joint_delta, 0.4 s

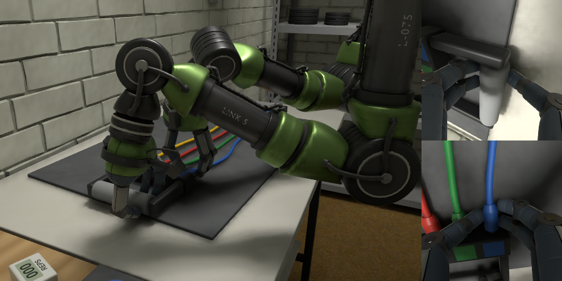R joints -59 19 93 -29 -91 -130, 388 196 32, -8 -1 -100, -100 -3 8, 15, tips 0 -17 145, 12 15 147, -12 14 147. L joints 25 -8 126 -13 -103 -114, 397 333 31, 18 -38 -91, -1 92 -39, 27, tips 0 24 144, 12 -19 145, -12 -19 145. Torso joints 588. Base. Camera 34 751 349, 45 -81 -36, -87 -49 1

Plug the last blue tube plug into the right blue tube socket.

R502501497502500499485t500537476i500468482m500470483 L500499501500501496485t500462481i500529486m500530486 B500500500
